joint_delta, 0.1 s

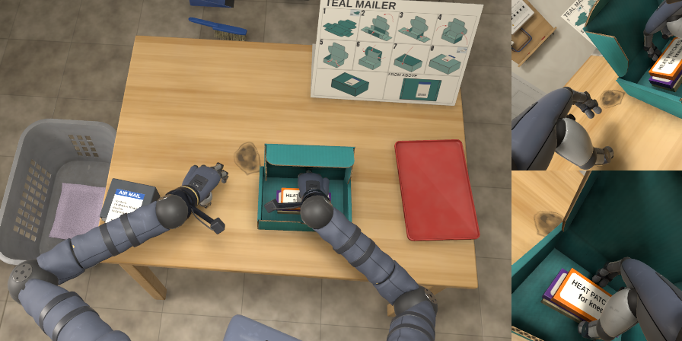R joints 37 21 -48 105 14 -89 49, 551 -81 794, 0 0 -100, 100 1 0, 65, tips 15 6 125, 24 86 125, 6 86 126, -10 42 58, -22 41 53. L joints 60 54 -72 119 39 -56 47, 535 149 857, 16 -7 -98, -90 41 -17, 55, tips 15 -12 124, 24 -81 125, 6 -82 125, -10 -40 66, -22 -39 60. Torso joints 627. Base. Camera 55 11 2124, 39 3 -92, 5 -100 -1

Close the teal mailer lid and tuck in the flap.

R500500500500500500500501t500501500i500501500m500501500r500499504l500499503 L500500500500500500500499t500499500i500500500r500500500l500500500 B500500500
